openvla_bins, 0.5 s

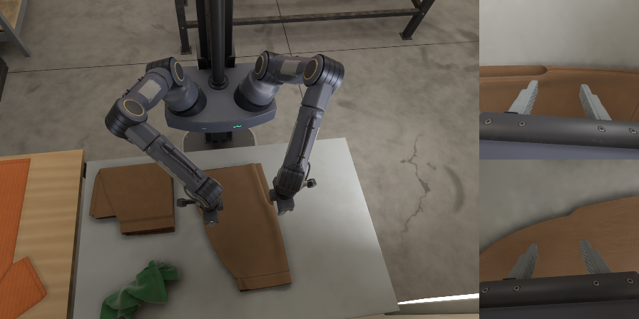R -103 195 1138, -4 44 90, -16 -89 43, 64. L 140 155 1137, -4 44 90, 14 89 -43, 63. Base. Camera 1998, 4 -44 -89

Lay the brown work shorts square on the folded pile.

132 139 152 128 128 128 149 104 144 156 127 127 125 147 128 128 128
